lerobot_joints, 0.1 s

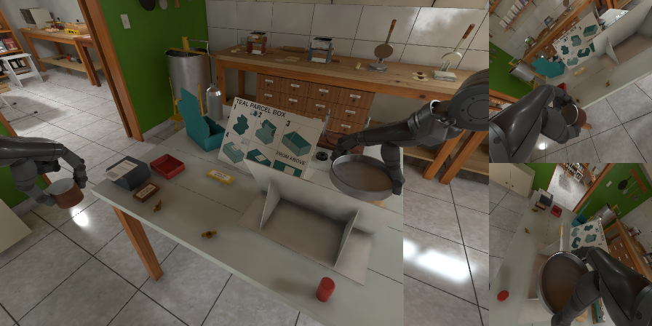R joints 68 72 -43 115 89 -79 9, 420 -297 348, -1 0 -100, 85 52 -1, 96, tips 15 -23 117, 21 117 118, 4 116 120, -13 111 119, -29 108 100. L joints 119 77 -100 116 97 -67 10, 416 303 359, 0 0 -100, -87 50 0, 37, tips 14 -21 124, 24 -73 125, 6 -73 125, -10 -43 56, -22 -42 51. Torso joints 360. Base. Camera 79 -7 665, 78 -8 -62, -10 -99 0
{"right_j1.pos": 67.8, "right_j2.pos": 72.1, "right_j3.pos": -43.3, "right_j4.pos": 115.1, "right_j5.pos": 89.0, "right_j6.pos": -79.3, "right_j7.pos": 9.0, "right_grip.pos": 100, "right_thumb_x.pos": 14.8, "right_thumb_y.pos": -22.9, "right_thumb_z.pos": 117.3, "right_index_x.pos": 21.1, "right_index_y.pos": 117.0, "right_index_z.pos": 117.8, "right_middle_x.pos": 4.0, "right_middle_y.pos": 116.4, "right_middle_z.pos": 119.7, "right_ring_x.pos": -12.8, "right_ring_y.pos": 111.2, "right_ring_z.pos": 119.4, "right_little_x.pos": -28.5, "right_little_y.pos": 107.6, "right_little_z.pos": 100.1, "left_j1.pos": 119.0, "left_j2.pos": 77.3, "left_j3.pos": -100.4, "left_j4.pos": 115.7, "left_j5.pos": 97.2, "left_j6.pos": -66.5, "left_j7.pos": 10.1, "left_grip.pos": 38, "left_thumb_x.pos": 14.4, "left_thumb_y.pos": -21.2, "left_thumb_z.pos": 124.3, "left_index_x.pos": 23.7, "left_index_y.pos": -72.8, "left_index_z.pos": 125.4, "left_middle_x.pos": 5.8, "left_middle_y.pos": -72.8, "left_middle_z.pos": 125.1, "left_ring_x.pos": -9.9, "left_ring_y.pos": -43.1, "left_ring_z.pos": 55.7, "left_little_x.pos": -21.9, "left_little_y.pos": -42.4, "left_little_z.pos": 50.8, "t1.pos": 360.3, "forward.pos": 0.0, "left.pos": 0.0, "turn_left.pos": 0.0}

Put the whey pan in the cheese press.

{"right_j1.pos": 67.8, "right_j2.pos": 72.2, "right_j3.pos": -43.2, "right_j4.pos": 115.1, "right_j5.pos": 89.1, "right_j6.pos": -79.3, "right_j7.pos": 9.0, "right_grip.pos": 100, "right_thumb_x.pos": 13.7, "right_thumb_y.pos": -2.8, "right_thumb_z.pos": 123.3, "right_index_x.pos": 19.3, "right_index_y.pos": 103.9, "right_index_z.pos": 122.7, "right_middle_x.pos": 4.9, "right_middle_y.pos": 109.3, "right_middle_z.pos": 121.6, "right_ring_x.pos": -11.8, "right_ring_y.pos": 104.4, "right_ring_z.pos": 121.3, "right_little_x.pos": -28.5, "right_little_y.pos": 107.6, "right_little_z.pos": 100.1, "left_j1.pos": 119.0, "left_j2.pos": 77.3, "left_j3.pos": -100.4, "left_j4.pos": 115.8, "left_j5.pos": 97.2, "left_j6.pos": -66.6, "left_j7.pos": 10.2, "left_grip.pos": 23, "left_thumb_x.pos": 16.2, "left_thumb_y.pos": -37.2, "left_thumb_z.pos": 121.2, "left_index_x.pos": 22.7, "left_index_y.pos": -63.4, "left_index_z.pos": 123.2, "left_middle_x.pos": 6.0, "left_middle_y.pos": -66.8, "left_middle_z.pos": 123.7, "left_ring_x.pos": -10.2, "left_ring_y.pos": -42.5, "left_ring_z.pos": 55.8, "left_little_x.pos": -21.4, "left_little_y.pos": -41.9, "left_little_z.pos": 51.2, "t1.pos": 360.3, "forward.pos": -31.1, "left.pos": -55.1, "turn_left.pos": 3.8}
